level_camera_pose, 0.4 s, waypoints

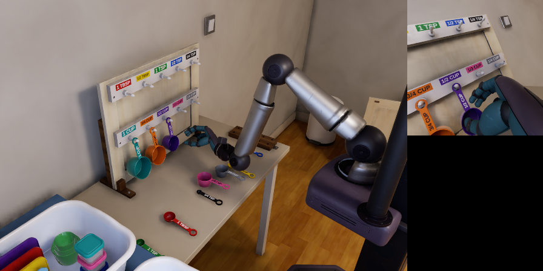R -53 736 1176, -94 26 21, 8 -43 90, 26, tips 15 26 125, 23 67 125, 7 68 126, -10 40 66, -21 39 59. Base. Camera 904, 1 52 85, 100 -1 0
R487684544406526521508457590026t500500500i500500500m500500500r500500500l500500500 B500500500

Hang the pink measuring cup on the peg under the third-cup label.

R494685537410543492464438570026i500499500
